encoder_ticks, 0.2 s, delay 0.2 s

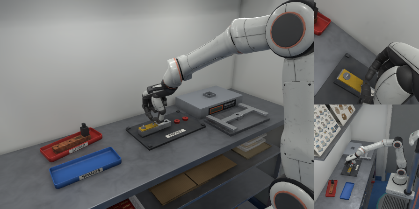R joints -6 7 111 -2 26 -13, 659 96 67, 3 1 -100, 99 16 3, 1, tips 24 51 154, 25 85 157, 9 62 96, -14 59 85, -30 57 77. Torso joints 368. Base. Camera -151 450 531, 83 -38 -40, -43 -90 -3
1976,2132,3310,2024,2348,1902,1,24,51,154,25,85,157,9,62,96,-14,59,85,-30,57,77,368,0,0,2048

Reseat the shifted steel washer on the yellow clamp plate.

1976,2138,3312,2028,2339,1902,0,25,52,153,25,83,155,9,62,96,-14,59,85,-30,57,77,368,0,0,2048
